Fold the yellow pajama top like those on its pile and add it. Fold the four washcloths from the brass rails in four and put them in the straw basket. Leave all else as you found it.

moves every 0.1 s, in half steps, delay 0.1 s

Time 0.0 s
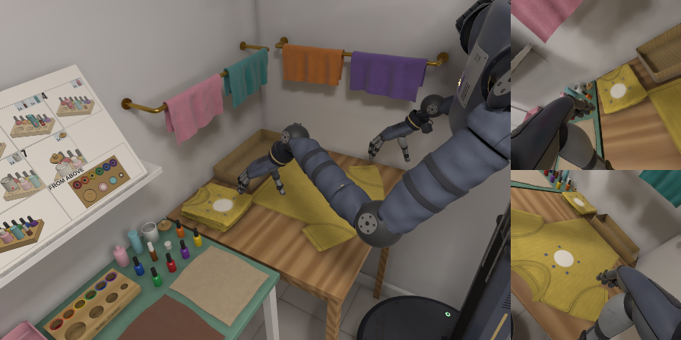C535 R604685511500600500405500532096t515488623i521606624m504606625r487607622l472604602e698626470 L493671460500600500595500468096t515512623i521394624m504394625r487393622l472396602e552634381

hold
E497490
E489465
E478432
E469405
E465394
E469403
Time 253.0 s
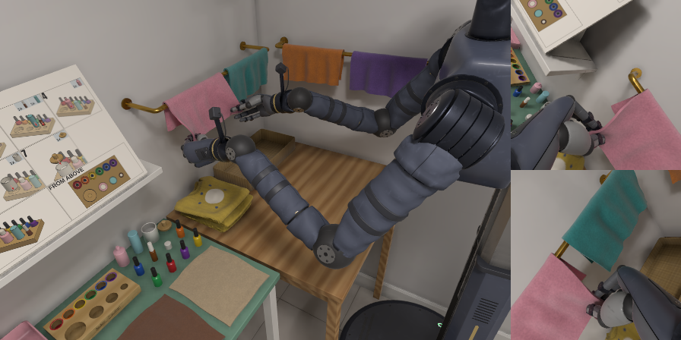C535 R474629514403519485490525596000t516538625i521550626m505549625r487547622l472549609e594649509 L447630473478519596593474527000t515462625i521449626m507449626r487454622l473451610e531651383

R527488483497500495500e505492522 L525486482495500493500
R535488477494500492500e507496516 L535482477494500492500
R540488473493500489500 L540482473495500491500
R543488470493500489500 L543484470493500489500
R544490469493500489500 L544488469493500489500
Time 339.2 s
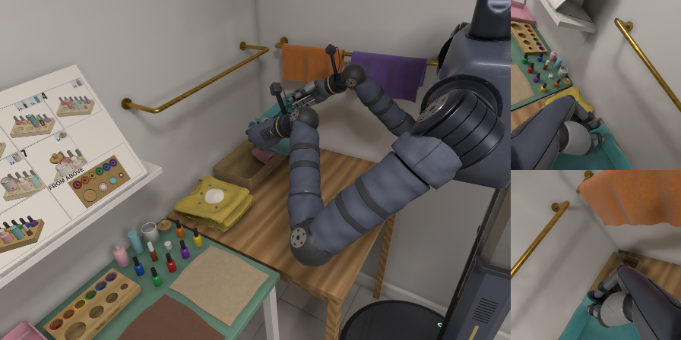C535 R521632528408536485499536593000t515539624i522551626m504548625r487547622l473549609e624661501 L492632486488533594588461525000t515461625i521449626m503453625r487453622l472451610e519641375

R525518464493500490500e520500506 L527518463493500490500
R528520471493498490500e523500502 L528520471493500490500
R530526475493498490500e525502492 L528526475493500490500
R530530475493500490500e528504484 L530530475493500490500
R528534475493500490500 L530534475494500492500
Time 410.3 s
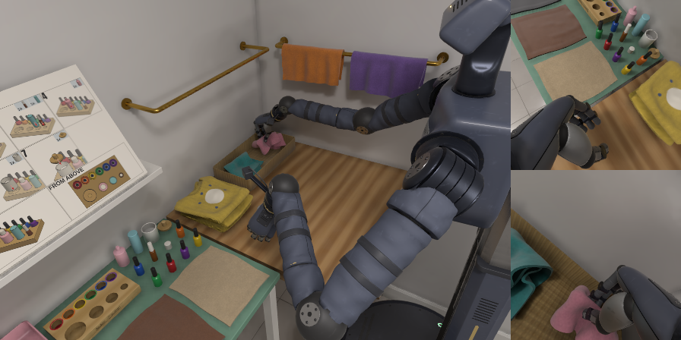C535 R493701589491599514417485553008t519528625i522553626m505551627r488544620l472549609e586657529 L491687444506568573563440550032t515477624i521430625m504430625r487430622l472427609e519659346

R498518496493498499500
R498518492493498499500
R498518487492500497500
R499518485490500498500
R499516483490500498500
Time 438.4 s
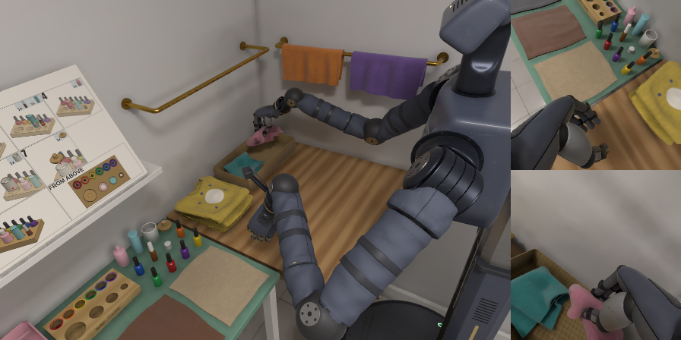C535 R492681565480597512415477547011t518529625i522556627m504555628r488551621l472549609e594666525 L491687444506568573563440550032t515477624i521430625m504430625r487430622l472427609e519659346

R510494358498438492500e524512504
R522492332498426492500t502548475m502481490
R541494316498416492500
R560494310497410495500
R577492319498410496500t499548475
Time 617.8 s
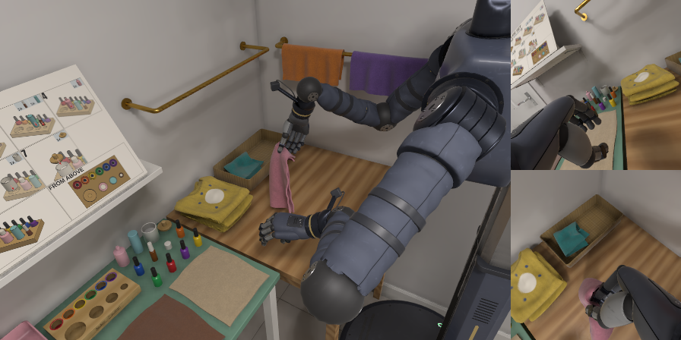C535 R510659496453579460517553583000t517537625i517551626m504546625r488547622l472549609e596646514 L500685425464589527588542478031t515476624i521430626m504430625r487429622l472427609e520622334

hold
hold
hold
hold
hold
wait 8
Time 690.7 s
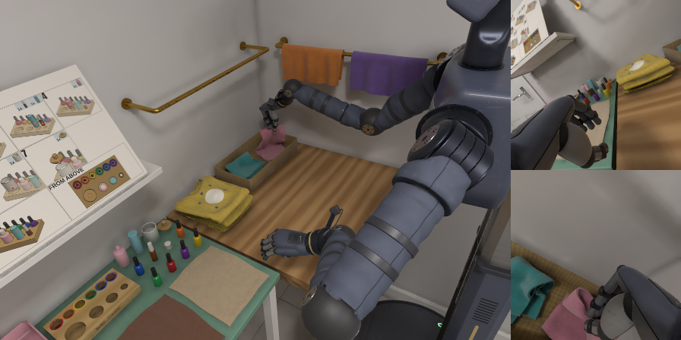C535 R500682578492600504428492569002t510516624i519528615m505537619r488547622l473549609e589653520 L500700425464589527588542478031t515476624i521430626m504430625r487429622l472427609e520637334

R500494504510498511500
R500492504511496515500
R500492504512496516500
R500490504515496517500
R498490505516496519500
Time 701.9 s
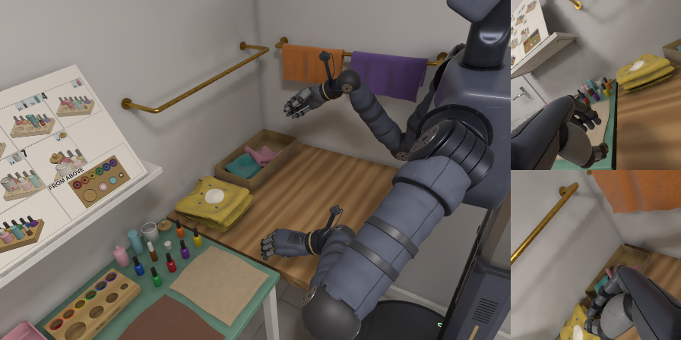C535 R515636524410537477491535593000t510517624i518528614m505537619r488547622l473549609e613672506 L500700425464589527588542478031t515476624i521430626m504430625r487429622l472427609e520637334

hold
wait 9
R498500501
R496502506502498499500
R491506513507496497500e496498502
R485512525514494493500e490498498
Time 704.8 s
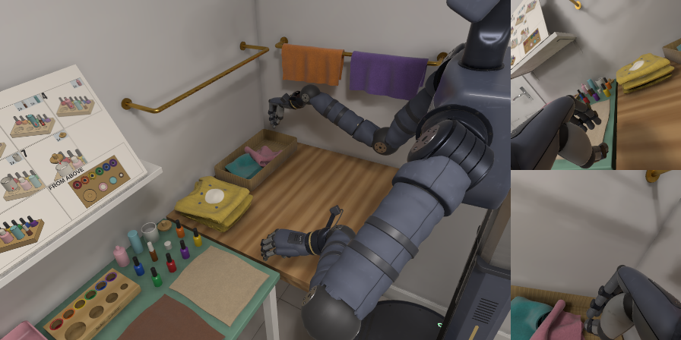C535 R502674574458590507444468576000t510517624i518528614m505537619r488547622l473549609e597666507 L501700425464589527588542478031t515476624i521430626m504430625r487429622l472427609e520637334

R500544529520486482500e486494498
R501536521517488485500e488496499
R501526515513492489500e493496499
R502518508508494494500e495498498
Re497500499
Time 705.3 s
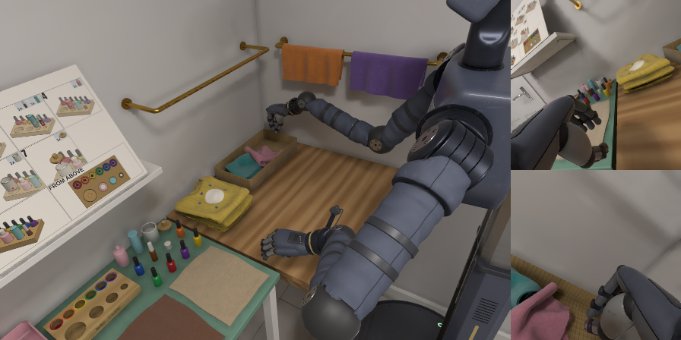C535 R502685581469594517431466564000t510517624i518528614m505537619r488547622l473549609e594664507 L500700425464589527588542479031t515476624i521430626m504430625r487429622l472427609e520637334

R500502500502500499500
hold
hold
Rt501503500i500502501m499503501r500502500l500501501
R502502499497504499500t505511500i502526510m498529507r500516500l500517501
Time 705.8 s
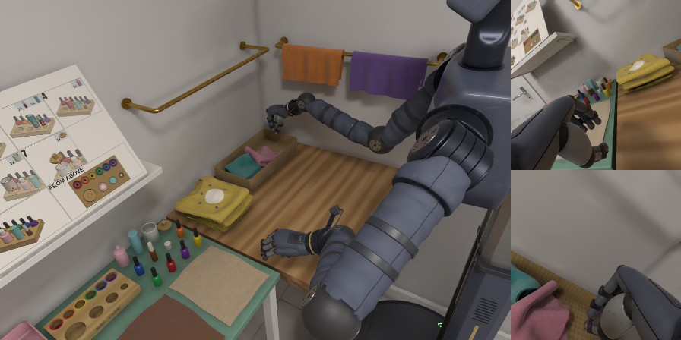C535 R502685581470594518430465563000t510517624i518528614m505537619r488547622l473549609e593664507 L500700425464589527588542478031t515476624i521430626m504430625r487429622l472427609e520637334

R502504499493506499500t505504500i502541511m498530506r499525500l499524501e501498506
R502504499488510499500i502539508m500523504r500517500l500519500e504496513
R503506501488514497500i501521502m501513501r500510500l501508499e505496515
R504508498486516498500i500507500r501505500l501504499e502494514
R504508498484518499500r500503500e501492515
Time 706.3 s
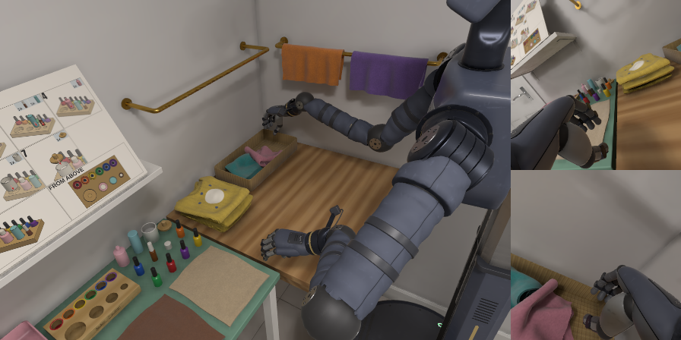C535 R503687580473595513436472571034t515522624i521572626m503570625r487571622l472572610e594663509 L501700425464589527588542478031t515476624i521430626m504430625r487429622l472427609e520637334

R502508499481520498500e499490516
R502508499481518498500e497490517
R504510500483518497500e499490516
R504510498484518499500e500490518
R504508498484520499500e498488519
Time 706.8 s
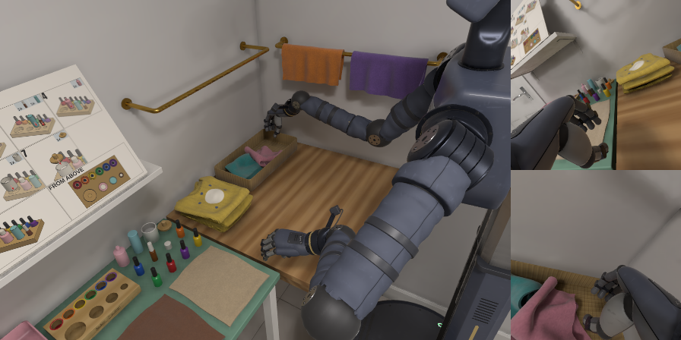C535 R504689580475597501449486585036t515521624i521572625m504573625r487573622l473575609e594661513 L500700425464589527588542479031t515476624i521430626m504430625r487429622l472427609e520637334

R504508500483520497500e498488519
R504510498483518497500e496486520
R504512498481518498500e493488512
R504508500481518498500e491486513
R504510498483518497500e493486514
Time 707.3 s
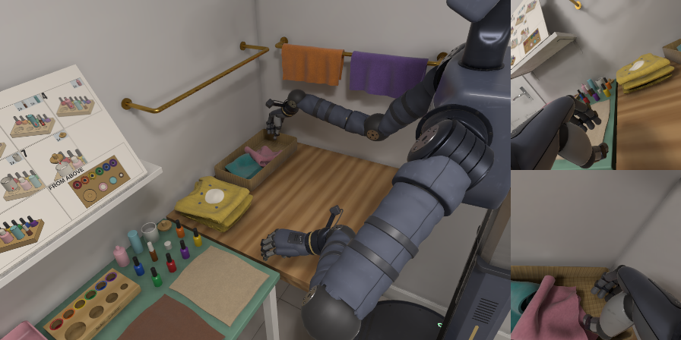C535 R504692579476597491463499593036t515521624i521572625m504573625r487573622l473575609e593658517 L500700425464589527588542478031t515476624i521430626m504430625r487429622l472427609e520637334

R504508498484518499500e490486511
R504510498483518497500e486488502
R504510498481520498500
R504510498483520497500
R504510498483518497500
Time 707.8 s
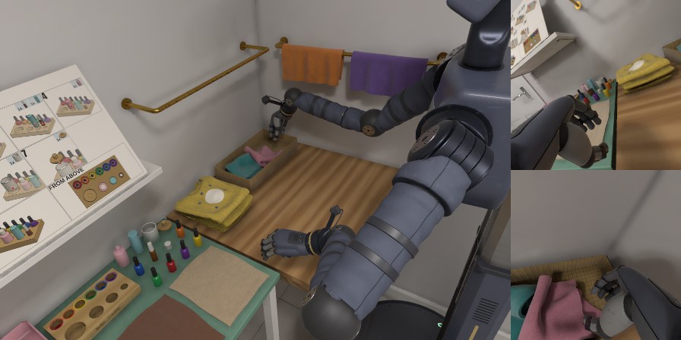C535 R506695578475595479482517597036t515521624i521572625m504573625r487573622l473575609e589654519 L501700425464589527588542478031t515476624i521430626m504430625r487429622l472427609e520637334

R504510500484518499500
R504510500484518499500
R505510497483518497500
R504508498484518499500
R504508498486516498500
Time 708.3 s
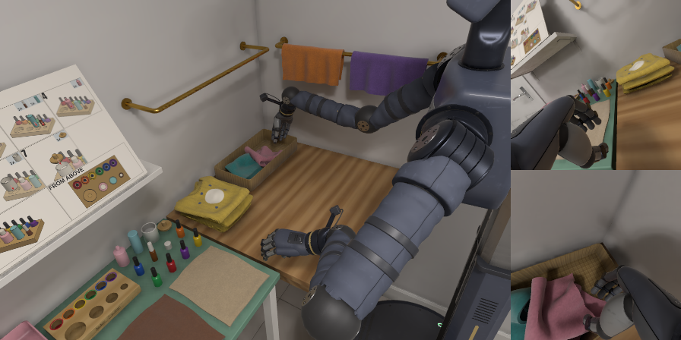C535 R507697577473591468498532595036t515521624i521572625m504573625r487573622l473575609e585651520 L500700425464589527588542478031t515476624i521430626m504430625r487429622l472427609e520637334

R502506499488512499500
R502504499493508499500
hold
hold
R500502500499498498500t500501500m500499500r500498500l500498500
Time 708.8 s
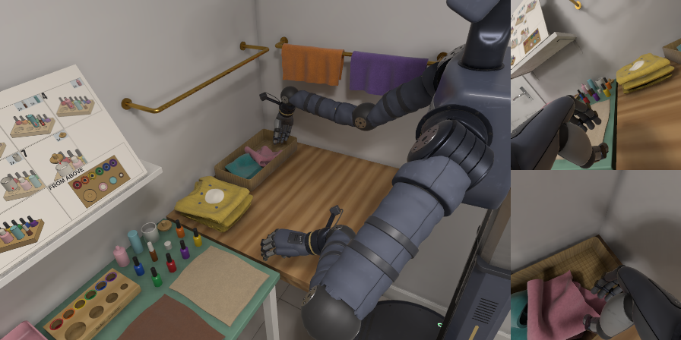C535 R507699577471589464506539592036t515521624i521572625m504573625r487573622l473575609e583649521 L500700425464589527588542478031t515476624i521430626m504430625r487429622l472427609e520637334

R500504500499494498500t500506499i500497499m500498499
R501508502498490496500t500501500i500499500m500499500l500499500
R503510501500488496500t500505500i500497500m500499500
R500512500500486496500t501509498i500495499m500497499
R499514498499484494500t500499500i501500500m500499500
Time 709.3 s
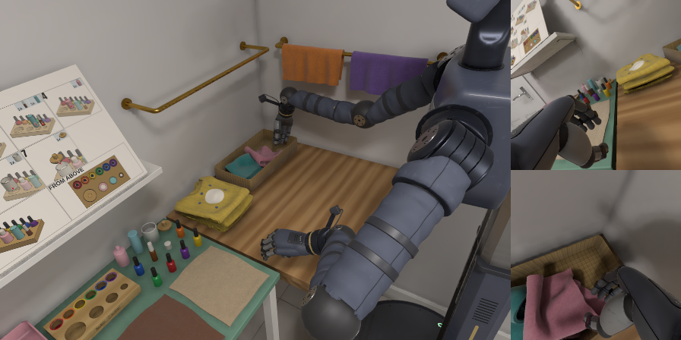C535 R507700577475589462502540592031t515525624i521570625m504571625r487571622l473573609e582647522 L500700425464589527588542478031t515476624i521430626m504430625r487429622l472427609e520637334

R500514500497482495500i500502501
R502514499497482495500i500503501
R502514499499484494500
R502514499499484494500
R502514499500486496500
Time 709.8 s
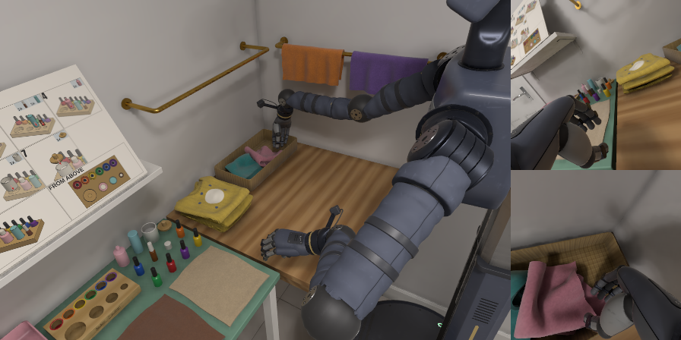C535 R508705576488590457488541590031t515524624i521570626m504570625r487571622l473573609e580642524 L500700425464589527588542478031t515476624i521430626m504430625r487429622l472427609e520637334

R501514497501490497500
R500516496499494498500
R498516492
R497516490
R499514489
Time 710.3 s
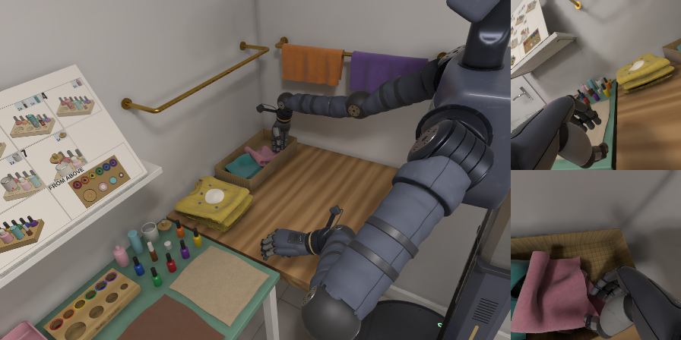C535 R508708575493590456483542589031t515524624i521570626m504570625r487571622l473573609e578639525 L500700425464589527588542478031t515476624i521430626m504430625r487429622l472427609e520637334

R499508489
R498506487
R498504487
R497502490
hold
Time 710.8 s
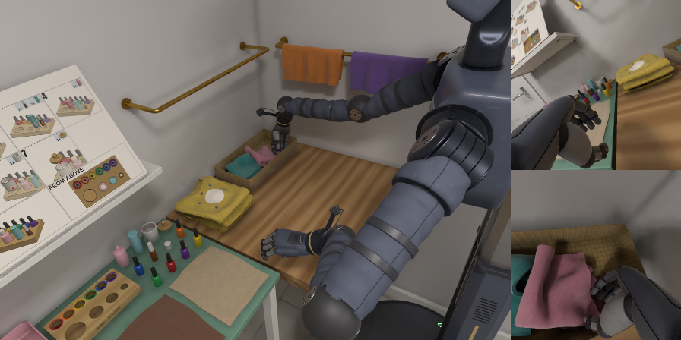C535 R508711572493590456483542589031t515524624i521570626m504570625r487571622l473573609e579642523 L500700425464589527588542478031t515476624i521430626m504430625r487429622l472427609e520637334

R499498498
hold
hold
Rt500503500i500495500m500496500r500495500l500496500
Rt500504500i500494500m500495500l500495500
Ri500494500m500495500r500494500l500495500
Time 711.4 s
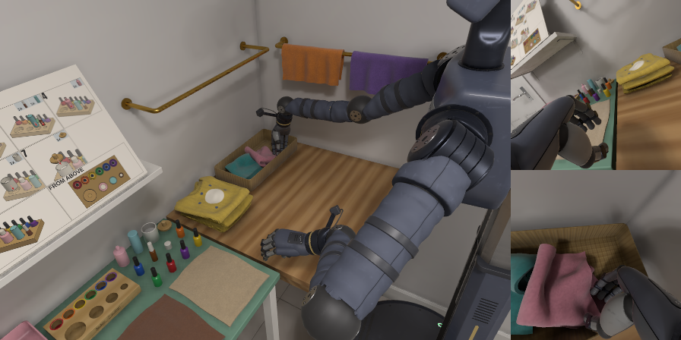C535 R507711572492590456483542589031t515524624i521570626m504570625r487570622l473573609e579642523 L500700425464589527588542478031t515476624i521430626m504430625r487429622l472427609e520637334

Rt500503500i500494500m500495500r500494500l500495500
Rt500503500i500494500m500495500r500494500l500495500
Rt500503500i500494500m500495500r500494500l500495500
Rt500504500i500494499m500495500r500494500l500495500
Ri500494499m500495500r500494500l500495500
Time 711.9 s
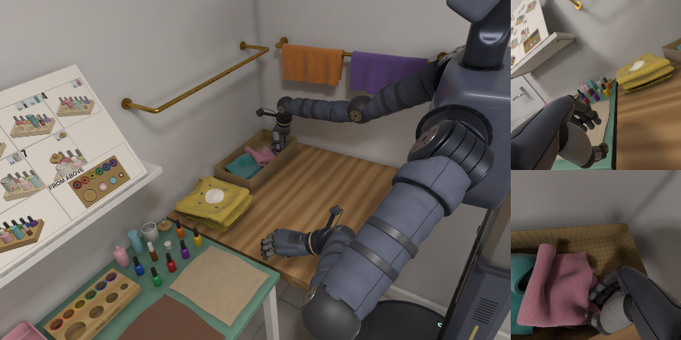C535 R507711572493590456483542589016t515529624i521560626m504561625r487560622l472564609e579642523 L500700425464589527588542478031t515476624i521430626m504430625r487429622l472427609e520637334

Rt500504500i500494500m500495500r500494500l500495500
Rt500504500m500495500r500494500l500495500
Rt500504500i500495500m500495500r500494500l500495500
Rt500504500i500494499m500494500r500495499l500495500
Rt500504500m500494500l500495500
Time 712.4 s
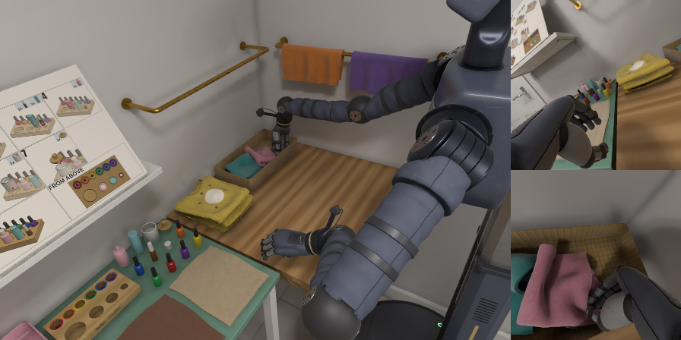C535 R507710572492590456483542589002t515535624i521551626m504553626r487550622l472555609e579642523 L500700425464589527588542478031t515476624i521430626m504430625r487429622l472427609e520637334

Rt500505500l500495500
Rt500506500
Rt500507500
Rt500508499
Rt500509499
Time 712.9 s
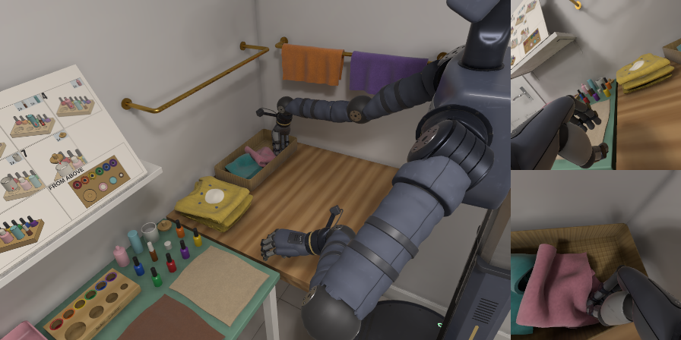C535 R507710572492590456483542589000t515538626i521548625m503548626r487547621l472549609e579642523 L500700425464589527588542478031t515476624i521430626m504430625r487429622l472427609e520637334

Rt502519493i499491496m501494497
Rt504531485i498484492m501491495
Rt503526489i498487494m501494496
Rt504522491
Rm502495497
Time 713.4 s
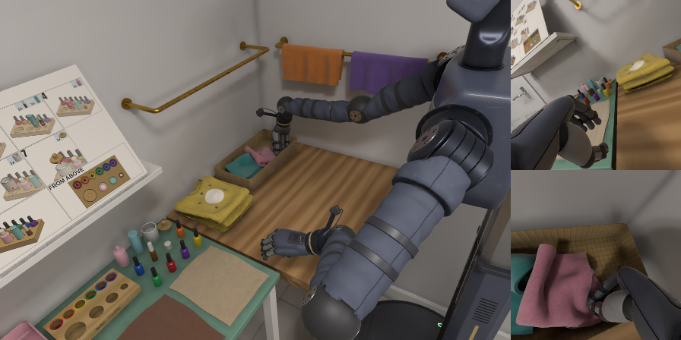C535 R507710572493590456483542589000t513545624i520550626m503546625r487547621l472549609e579642523 L500700425464589527588542478031t515476624i521430626m504430625r487429622l472427609e520637334

hold
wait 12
R501498502502502499500t504518493i502487495m501497498r500503501l500503500
R501494502503502501500t503501498i503499499m500509500r499513502l498511501
R498492501503502501500t502481500i503516500m499520501r499522501l499522501
R498490501503502501500t502475501i501523500m499525501r500522500l500522500
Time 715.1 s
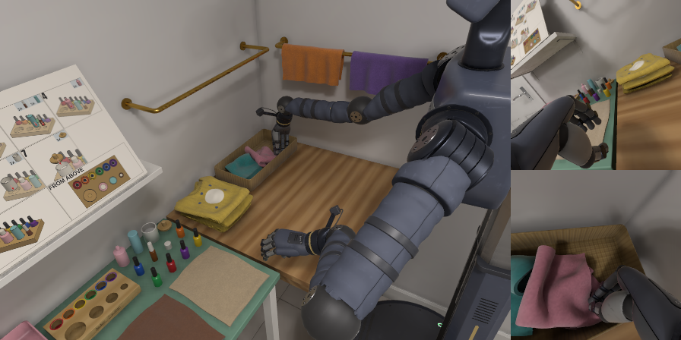C535 R507710572492590457484541590000t513543624i520553626m504552625r486555623l471556610e579643522 L500700425464589527588542478031t515476624i521430626m504430625r487429622l472427609e520637334

R497490504504504500500t501478500i501520500m501518500r502512499l501513499
R499490503504504500500m501510499r501508499l501509499
R497490504506504499500l501505499
R496490502507506501500i500501500
R496490502508510503500
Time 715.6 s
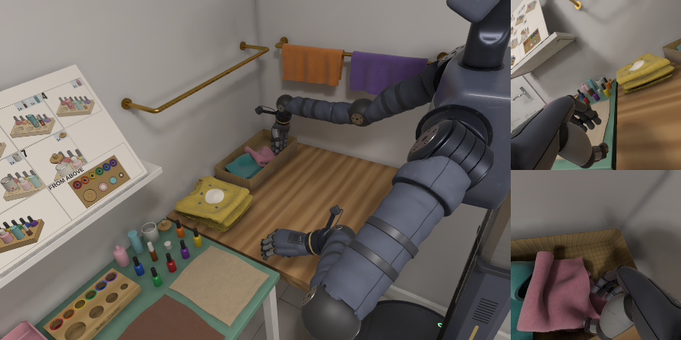C535 R506707573490592462487537592041t515519624i521575626m504575625r487575622l472578609e580645521 L500700425464589527588542478031t515476624i521430626m504430625r487429622l472427609e520637334

R498492501510512502500
R498494501510512502500
R496494500510514502500
R496494500510514502500
R496494500510512502500
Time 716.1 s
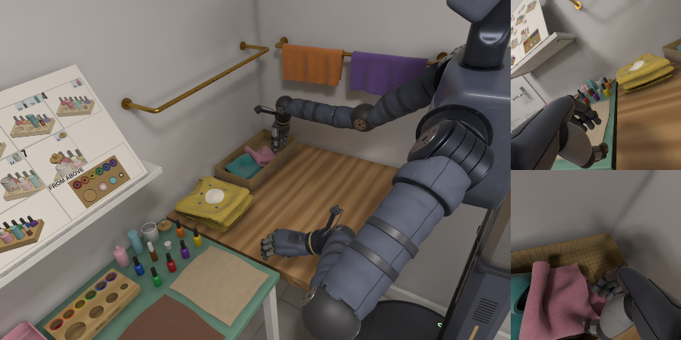C535 R506705574485594470496529596042t515518624i521575626m504576625r487576622l472578609e581648519 L501700425464589527588542478031t515476624i521430626m504430625r487429622l472427609e520637334

R498496501510512502500
R498498501509510500500
R497500499507508501500
R497498499504506500500
hold
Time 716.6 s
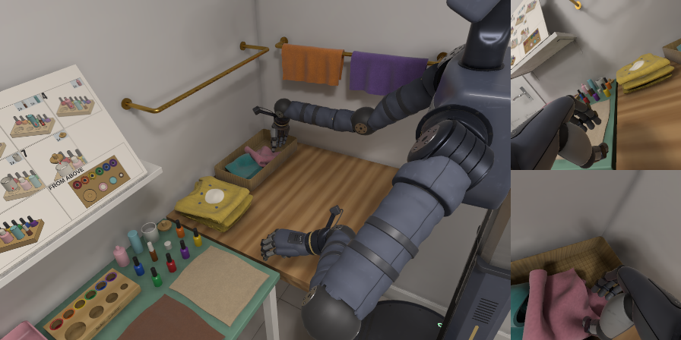C535 R504705574481596481506521598042t515518624i521575626m504576625r487576622l472578609e581650516 L500700425464589527588542478031t515476624i521430626m504430625r487429622l472427609e520637334

hold
hold
R500502500503500501500
R499506498504502500500
R497510495506502499500
R496510495506504499500
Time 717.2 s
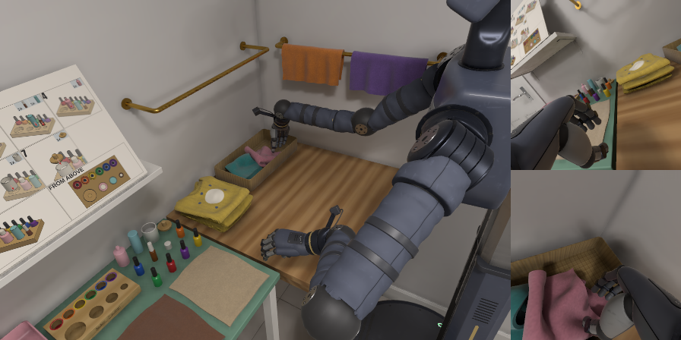C535 R504705574481597483507519598042t515518624i521575626m504576625r487576622l472578609e581651516 L501700425464589527588542478031t515476624i521430626m504430625r487429622l472427609e520637334

R497512495508504498500
R497514495510504497500
R497516495510504497500
R497514495510504497500
R497516495507504497500
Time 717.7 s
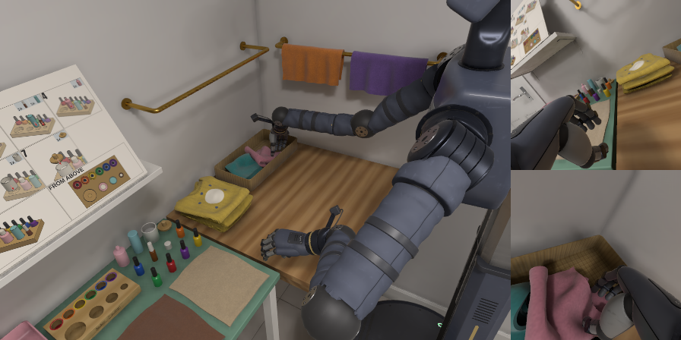C535 R503709573482598491511511599042t515518624i521575626m504576625r487576622l472578609e580651513 L500700425464589527588542478031t515476624i521430626m504430625r487429622l472427609e520637334

R497516495505502497500
R498514496
R499514498
R500512500
R500508500
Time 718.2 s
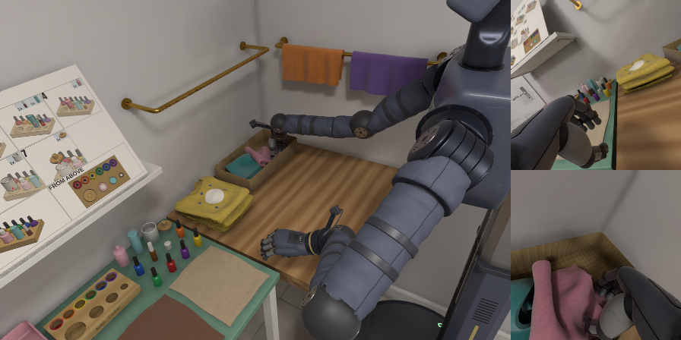C535 R503712572483599495513507599042t515519624i521575626m504576625r487576622l472578609e579651512 L501700425464589527588542478031t515476624i521430626m504430625r487429622l472427609e520637334

Rt500500501
hold
Rt500499501
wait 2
Rt500505500i500494500m500495500r500495500l500494500
hold
Rt500506500i500494500m500495500r500495500l500494500
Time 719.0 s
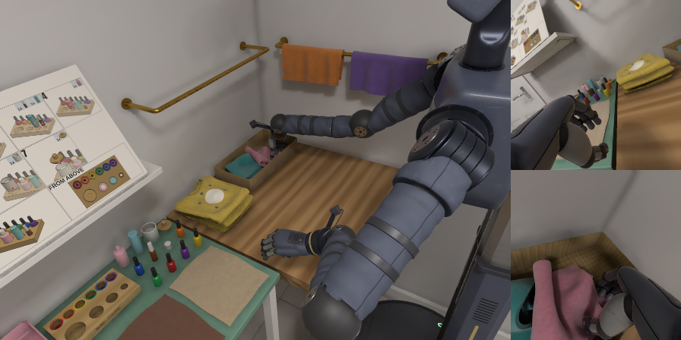C535 R503713572483598495513507599040t515519625i521573626m504574625r487574622l472576609e579651512 L501700425464589527588542479031t515476624i521430626m504430625r487429622l472427609e520637334

Rt500506500i500494500m500495500r500495500l500495500
Rt500506499i500494499m500495500r500495500l500495500
Rt500507499i500494499m500495500r500495500l500495500
Rt500507499i500495500m500495500r500495500l500495500
Rm500495500r500495500l500495500
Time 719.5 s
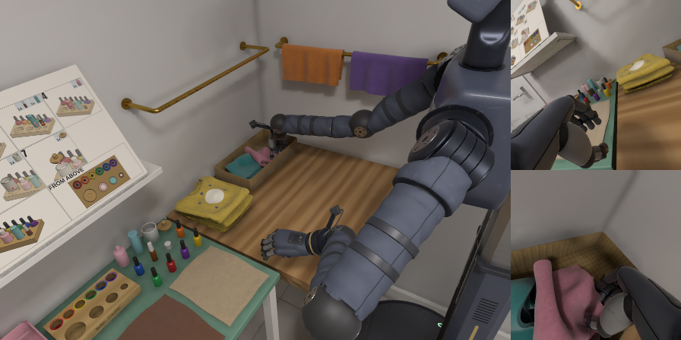C535 R503713572483598495513507599026t515524625i521563625m504566625r487566622l472567609e579651512 L501700425464589527588542479031t515476624i521430626m504430625r487429622l472427609e520637334

Rt500501500i500496500m500495500r500495500l500495500
Ri500494500m500495500r500495500l500495500
Rm500495500r500495500l500495500
Ri500494500m500495500r500495500l500495500
Ri500494500m500495500r500495500l500495500
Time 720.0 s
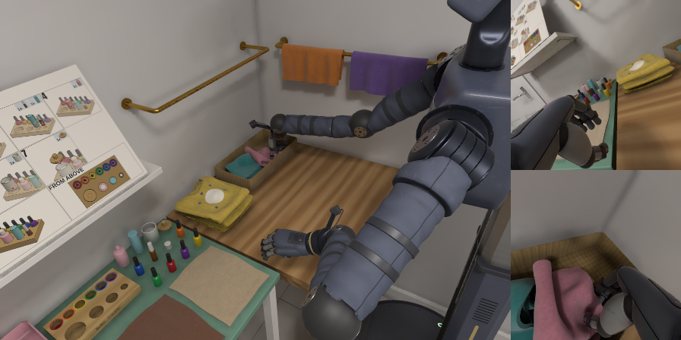C535 R503713572483598495513507599018t515524625i521556626m504557626r487557622l472558609e579651512 L501700425464589527588542479031t515476624i521430626m504430625r487429622l472427609e520637334

Ri500493500m500494500r500494500l500495500
Ri500492498m500494500r500494500l500495500
Rm500494499r500494500l501495500
Rt501512498i499495498m500498499
Rt502529491i498487494m501494496
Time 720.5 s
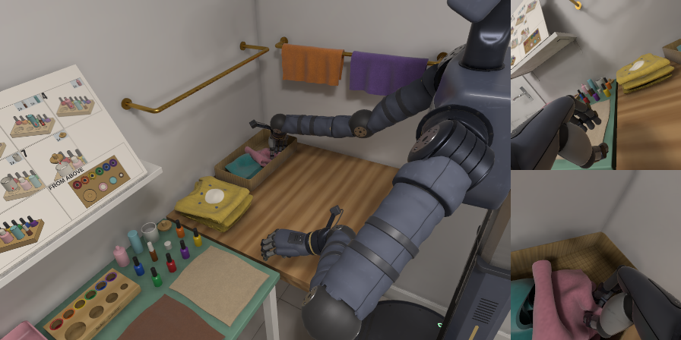C535 R503712572483598495513507599011t515524625i521549625m504550626r487549622l472551609e579650512 L501700425464589527588542478031t515476624i521430626m504430625r487429622l472427609e520637334

Rt505542482i497480489m501491494l500499500
Rt506543479i498477488m501489494
hold
R503506501t505541479i497476487m501489494
Rt505543478m501487494
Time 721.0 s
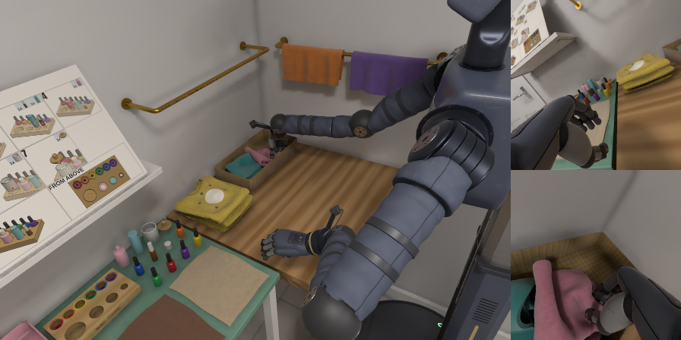C535 R503712572483598495513507599002t515531624i521547625m505548625r487547622l473549609e579651512 L501700425464589527588542479031t515476624i521430626m504430625r487429622l472427609e520637334

hold
hold
R503506501t506544478
R503504501
hold
hold
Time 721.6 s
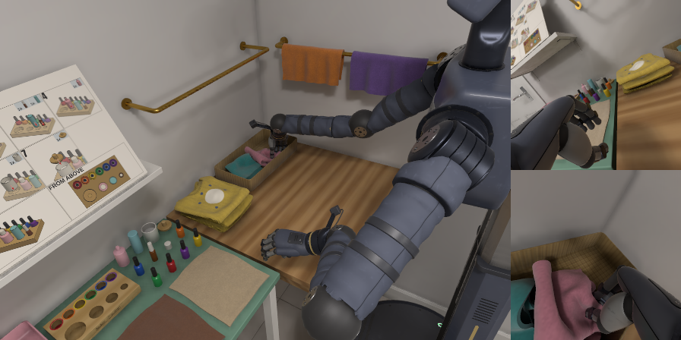C535 R503712572483598495513507599001t515532624i521548625m503547625r487547622l473549609e579651512 L501700425464589527588542479031t515476624i521430626m504430625r487429622l472427609e520637334

Rt506543477
R503504501
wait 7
R503500501
R503496501498502501500
R503490501497502504500
R501484502495500504500
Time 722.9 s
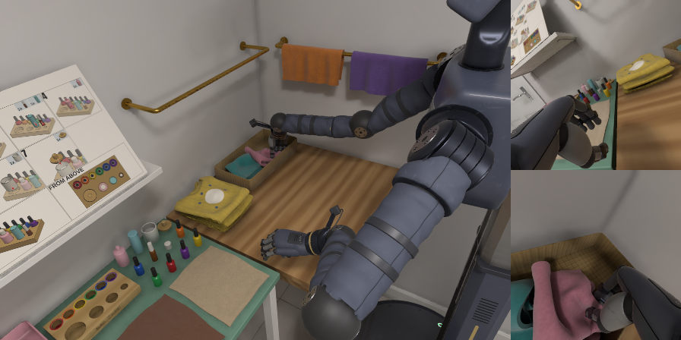C535 R503711572483598495513508599001t515533624i521549625m503548626r487547622l473549609e579651512 L500700425464589527588542478031t515476624i521430626m504430625r487429622l472427609e520637334

R501478502496500506500
R501476502496500506500
R503478501494500505500
R501476502495500507500
R501476502496500506500
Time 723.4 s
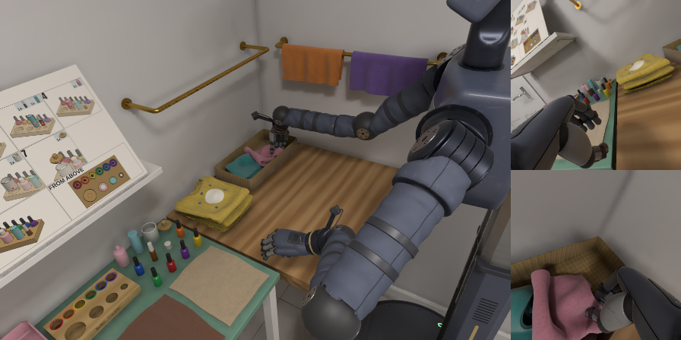C535 R503706572478597491513512598001t515533624i521549625m503547626r487547622l473549609e582653512 L501700425464589527588542478031t515476624i521430626m504430625r487429622l472427609e520637334

R500476500496500506500
R500474500494500505500
R501476502494500505500
R499478503496500506500
R501480502495500504500
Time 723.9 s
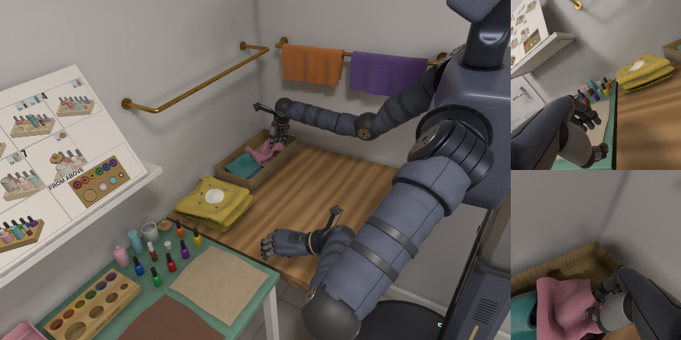C535 R503699572472595486512518598000t515532624i521549625m503547626r487547622l473549609e583654513 L500700425464589527588542478031t515476624i521430626m504430625r487429622l472427609e520637334

R500484500495500504500
R500488500
hold
R500498500
hold
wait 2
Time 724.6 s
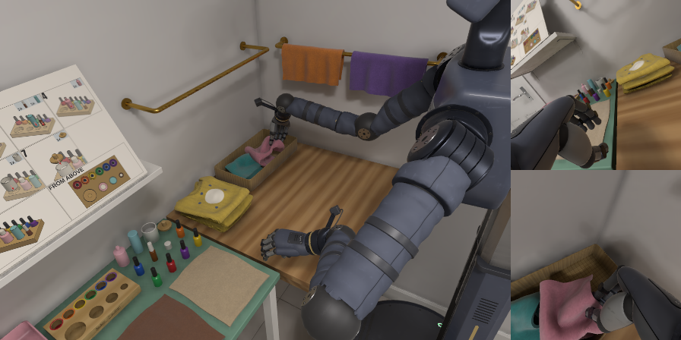C535 R503696572470594484511520597000t515532624i521549625m503547625r487547622l473549609e584654513 L500700425464589527588542478031t515476624i521430626m504430625r487429622l472427609e520637334

hold
R500498500 L500498500
R500488500e503488505 L500488500e500488500
R500472500e504470505 L500472500e500470500
R501456502e501458502 L500456500e500456500
R502450499e500456500 L502450499e499454498
R501452497e500458500 L502452499e499456498
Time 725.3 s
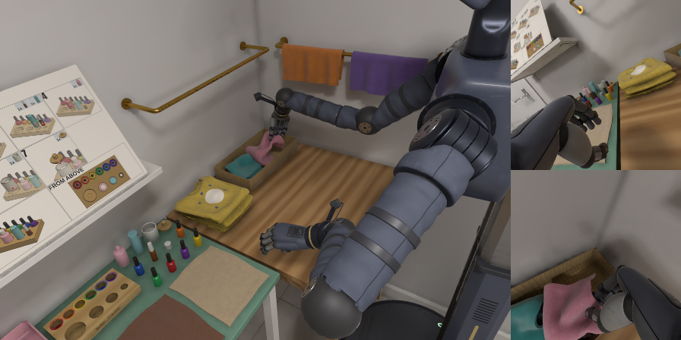C535 R503689573470594484511520597000t515532624i521549625m503547625r487547622l473549609e584649514 L500693425464589527588542478031t515476624i521430626m504430625r487429622l472427609e520632334

R500462500e500458500 L500462500e500458500
R500478500e500468500 L500478500e501470502
L500492500
hold
hold
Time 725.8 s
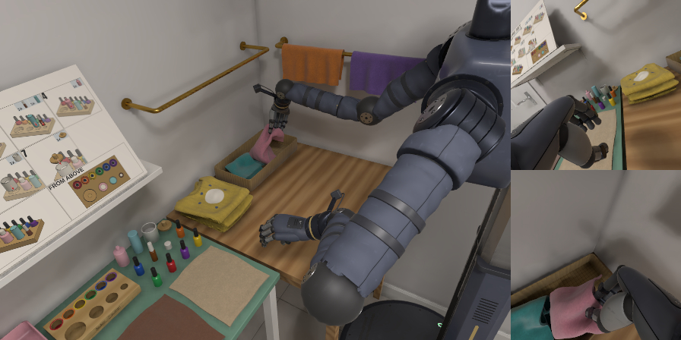C535 R503683572470594484511520597000t515533624i521549625m503547625r487547622l473549609e584640514 L501686425464589527588542478031t515476624i521430626m504430625r487429622l472427609e520623334

hold
hold
hold
hold
hold
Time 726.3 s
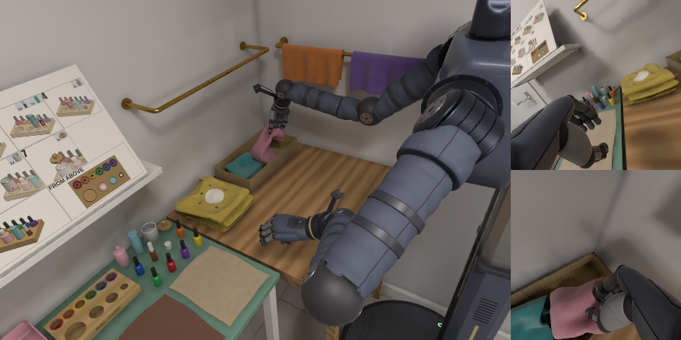C535 R503682572470594484511520597000t515533624i521549625m503547625r487547622l473549609e584640514 L501686425464589527588542478031t515476624i521430626m504430625r487429622l472427609e520623334

R500492500498500505500
R499484498497500508500e513506509
R501474497494498512500e521506516
R502468495493496517500e527508520
R502462495490496520500e532508520
